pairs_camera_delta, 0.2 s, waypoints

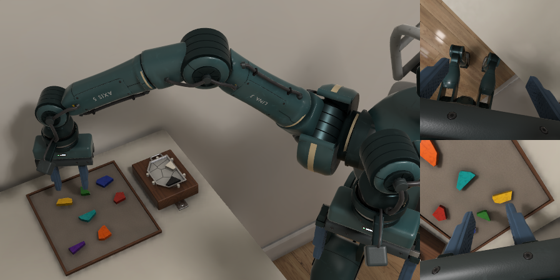R -290 90 1250, -1 73 68, -100 4 -5, 44. L 213 177 850, -1 73 68, -89 -31 32, 110. Base. Camera 984, 0 -73 -68

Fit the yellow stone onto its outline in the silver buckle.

R: position x=-22 y=+15 z=+9 rotation rx=+0.0 ry=-8.6 rz=-7.7 | L: position x=+0 y=+0 z=+0 rotation rx=+0.0 ry=+0.0 rz=+0.0 | base forward=+0 left=+0 turn_left=+0.0
